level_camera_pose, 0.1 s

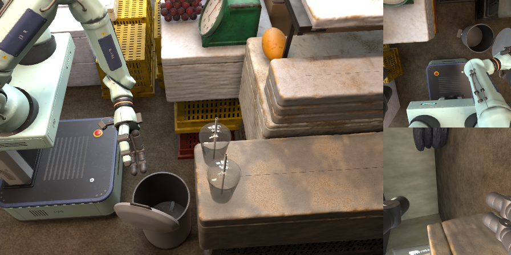R -191 841 476, 21 28 -94, 7 95 30, 102, tips 0 -63 177, 15 61 178, -15 62 178. L -150 458 858, 0 100 0, 6 0 -100, 152, tips 0 92 177, 15 -91 178, -15 -91 178. Camera 1649, -2 81 58, 100 2 0
R452710369521528406507595530102t500500500i500500500m500500500 L463615465500600500506500400152t500500500i500500500m500500500

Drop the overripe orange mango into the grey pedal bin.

R452705369521528406506595530102t500501500 L463609465
